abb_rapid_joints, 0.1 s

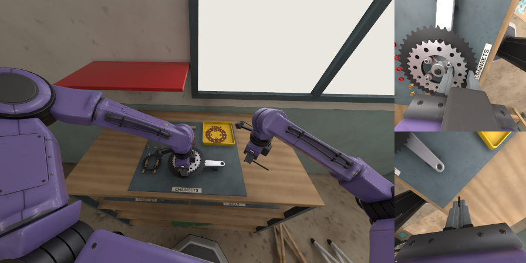R joints 79 41 108 108 -48 -129 -131, 470 -129 124, 0 0 -100, 89 -45 0, 4. L joints 135 32 42 125 -49 -65 7, 395 131 72, 0 0 -100, -98 -18 0, 35. Torso joints 731. Base. Head 13 46. Camera 129 18 598, 68 15 -72, 22 -98 0
T_ROB_R: MoveAbsJ [79.0,40.5,108.2,107.6,-48.4,-129.3,-131.3], vmax, fine, tool0;
T_ROB_R: g_MoveTo 4.2;
T_ROB_L: MoveAbsJ [134.8,32.3,41.7,124.7,-48.7,-64.7,6.5], vmax, fine, tool0;
T_ROB_L: g_MoveTo 35.3;
Set_torso [730.7];
Set_base [0.0,0.0,0.0];
Set_head [12.6,45.8];

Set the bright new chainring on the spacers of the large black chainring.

T_ROB_R: g_MoveTo 0.0;
T_ROB_L: MoveAbsJ [134.9,32.3,41.7,124.7,-48.7,-64.7,6.5], vmax, fine, tool0;
T_ROB_L: g_MoveTo 44.3;
Set_base [0.2,0.0,0.0];
Set_head [12.5,45.9];
